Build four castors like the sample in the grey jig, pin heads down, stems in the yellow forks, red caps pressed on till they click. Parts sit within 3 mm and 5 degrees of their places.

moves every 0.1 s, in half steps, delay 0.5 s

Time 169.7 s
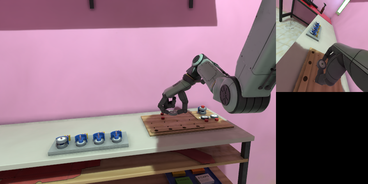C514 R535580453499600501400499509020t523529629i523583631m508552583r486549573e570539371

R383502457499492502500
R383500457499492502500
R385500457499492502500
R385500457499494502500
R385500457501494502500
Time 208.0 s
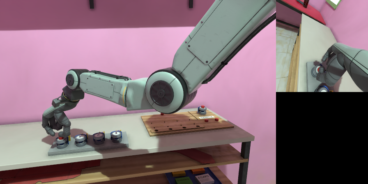C514 R422587418500600500411500545011t522536625i523580631m508552589r487548580e520530358

R500500500
R502496499
R507494496
R512496495499500502500t500497501
R514496493501500502500t500502497
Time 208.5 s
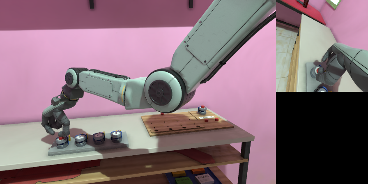C514 R421586418500600500411500545013t523533630i523580631m508552589r487548580e520530359

R519498491501500502500t499505495
R519502491501500502500
R516506494
R507508496
R502514499t500501499
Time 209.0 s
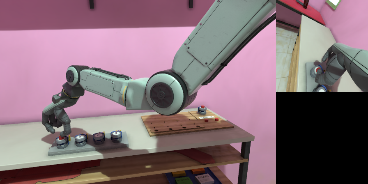C514 R423584417499600500411499545019t523528633i523580631m508552589r487548580e522532357

R500516500
R500514500499500502500
R501510498
hold
R500502500
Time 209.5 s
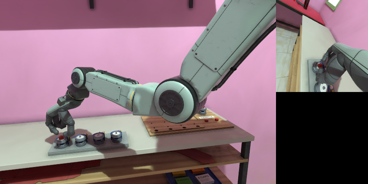C514 R426585416498600501411498545014t522532629i523580631m508552589r487548580e526535355

hold
hold
hold
Rt500503500i500496499
Rt500504500i501494499
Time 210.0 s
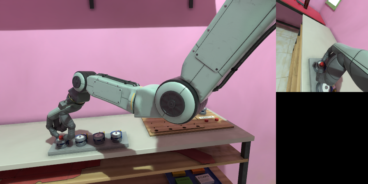C514 R427588416497600501411497545014t522533628i523580631m508552589r487548580e526535355

Ri501495500
Rt500503500i501495500
Ri500495500
Rt500502500i500495500
Rt500498500i500499500
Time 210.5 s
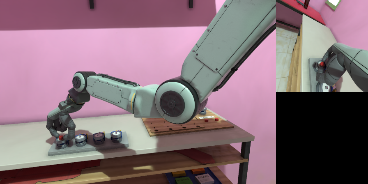C514 R427588416497600501411497545011t522534628i523578631m508552589r487548580e526535355

Rt500500499i500499499m500500499r500500499
R500498500t500501499m500500496r500500496
R500494500t500503499i500497499
Rm500500496r500500496
Rt500503499m500500496r500500497
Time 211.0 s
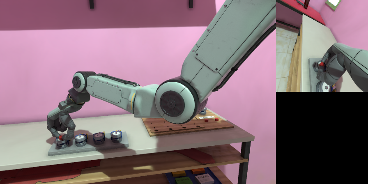C514 R426588416497600501411497545005t522538629i524572631m508552589r487548580e526535355

Ri501497499m500500496r500501497
Rt501503499m500500497r500501497
Rm500501498r500501498
Rt501503499i500497499
hold
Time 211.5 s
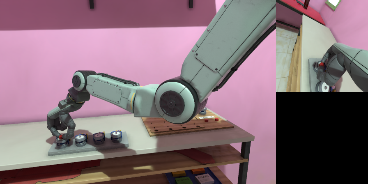C514 R427588416498600501411497545004t522538628i524571631m508552584r487549574e526535355

R500502500
R500504500
hold
hold
Ri500498499
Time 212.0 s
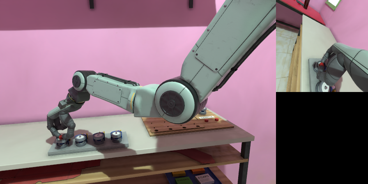C514 R426588416498600501411497545004t522538628i524570631m508553581r487550572e526535355

Rt500501500i500499500
Rt500499500i500501500
hold
Rt500499500i500501500
Rt500499500i500501500
Rt500496500i499503500
Rt500494500i499509499m500500503r500499502
Rt500496500i499507499m500499506r500499505
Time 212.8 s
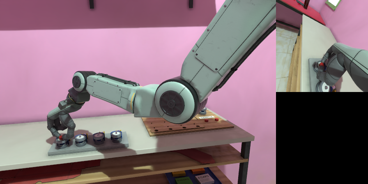C514 R426588416497600501411497545006t522537628i524572631m508553581r487550572e526535355

Rt500499500m500500506r500499506
R500498500t500502500i500501500m500500505r500500505
R502486501m500500503r500500503
R512474503m500500502r500500502
R538470512500502500500
R569472520500506500500m500500501
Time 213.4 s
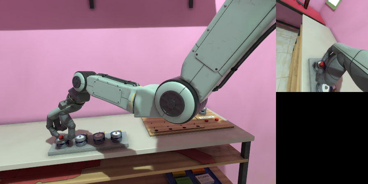C514 R426588416498600501411497545015t522531628i523580630m508552586r487549576e526535355

R598480530500512500500
R616490537501518498500
R622498540499522498500
R622500540499524498500
R622502538501526498500
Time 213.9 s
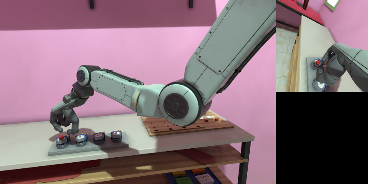C514 R435582418497600501412497547013t522533628i523580630m508553589r487549579e532538354

R622502538501526498500
R624500539499528498500
R624502541499530498500
R622502540501530498500
R624502541501530498500
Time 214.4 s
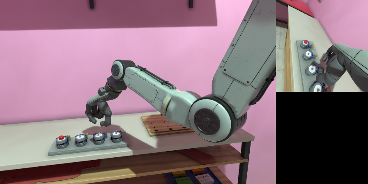C514 R464580428497600502422497562013t522534628i523580630m508552589r487549579e546544350

R624502539501532498500
R624502539501532498500
R622500540501530498500
R624500541499530498500
R624502541499530498500
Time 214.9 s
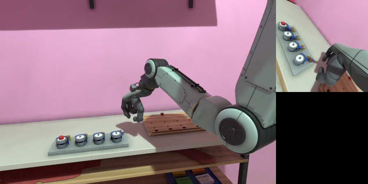C514 R498580439498600502441497581013t522534628i523580630m508552589r487549579e559549344

R624502541501530498500
R624500541501528496500
R624500541501528496500
R624502541501526498500
R622504540501522498500
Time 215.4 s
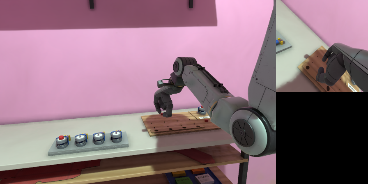C514 R535581451498600502469498595013t522534628i523580630m508552589r487549579e567550342

R616512537501520498500
R603524533501518498500
R572532523
R540536513501504498500
R517528507
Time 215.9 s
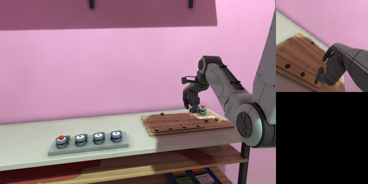C514 R569581462499600502493498600013t522534628i523580630m508552589r487549579e573548348

R506516502
R500510500
hold
hold
R500500500
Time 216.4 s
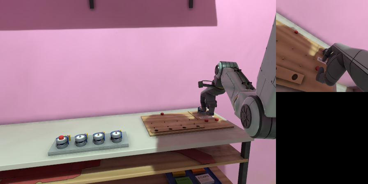C514 R585588467499600502501498600013t522534628i523580630m508552589r487549579e577547352

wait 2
R500512500
R500524500
R500534500
R500536500
R501526498
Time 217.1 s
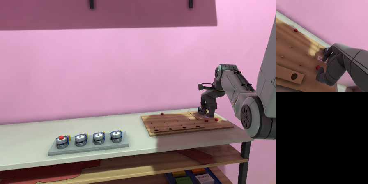C514 R586590467500600502501498600013t522534628i523580630m508552589r487549579e577547352

R500514500
R500506500
R500502500
hold
Ri500500501
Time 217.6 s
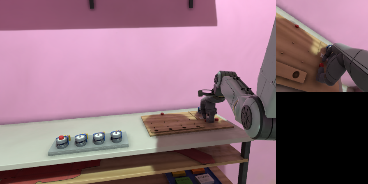C514 R586598467500600502501498600013t522534628i523580630m508552589r487549579e576547351

Rt500501501i500499501
Rt500504501i500496501
Ri500495500
Rt500504500i501495500
Ri501495500
Ri501495500
Rt500502500i500495500
Rt500500499i500498500
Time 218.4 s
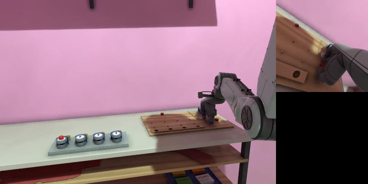C514 R586598467500600502501498600009t522536629i523577631m508552589r487549579e576548351

Ri500499499m500500499r500500499
Rm500500497r500500498
Rt500502500i500498500r500500497
R501500498m500500497r500500497
R501496498
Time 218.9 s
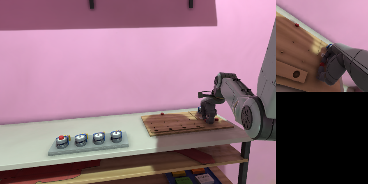C514 R586598467500600502501498600005t522537629i524572631m508552589r487549579e576548351

R500486500
R498472499
R485444496
R468424489
R435426479500494500500
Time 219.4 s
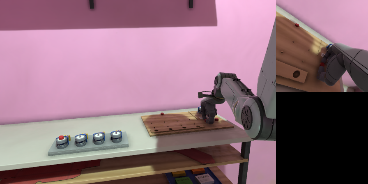C514 R586598467500600502501498600005t522537629i524571631m508552586r487549576e576548351

R403444468500486500500
R384468461500480500500
R377488457498478499500
R377498457498476501500
R376500459499474502500
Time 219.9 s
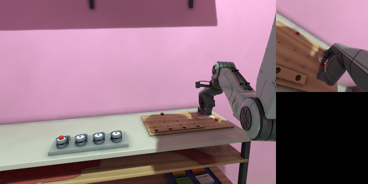C514 R578583465500600503500497600005t522537629i524571631m508552585r487549576e574548350

R375502457499474502500
R375500457499472502500
R375500457499470502500
R376500459499470502500
R374500459498470501500
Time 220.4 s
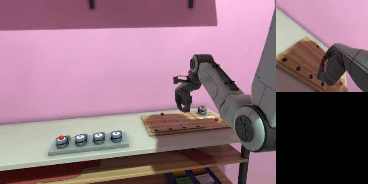C514 R545579453500600503479497598005t522537629i524571631m508552585r487549576e568550343

R377500457498470501500
R375500457499470502500
R375500457499472502500
R374500459499472504500
R376502459499472504500
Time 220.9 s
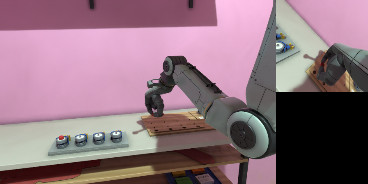C514 R511579442500600502454498589005t522537629i524571631m508552585r487549576e563550341

R374500459499474502500
R376500459499478502500
R383504459499480502500
R392508463499482502500
R414512471499488502500
